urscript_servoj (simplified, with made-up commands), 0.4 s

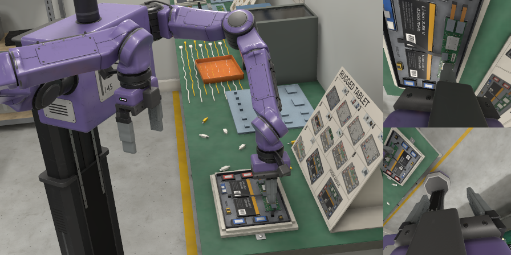R joints 153 66 48 129 -27 -110 89, 367 -248 334, 0 0 -100, 0 -100 0, 94. L joints 92 10 57 72 83 70 -18, 539 41 34, 0 0 -100, 83 55 0, 0. Torso joints 817. Base. Camera 1003 -1065 882, -47 75 -46, 87 49 -8
right: servoj([2.6709, 1.1557, 0.8302, 2.2484, -0.4689, -1.9158, 1.5535])
right: rq_move(0)
left: servoj([1.5976, 0.1785, 0.9976, 1.2568, 1.4552, 1.2227, -0.3110])
left: rq_move(255)
set_torso([0.817])
set_base([0.000, 0.000, 0.0000])

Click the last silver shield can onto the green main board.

right: servoj([2.6723, 1.1547, 0.8307, 2.2463, -0.4654, -1.9180, 1.5534])
left: servoj([1.6167, 0.1847, 0.9996, 1.2751, 1.4589, 1.2376, -0.3107])
left: rq_move(254)
set_base([0.000, 0.000, -0.0001])
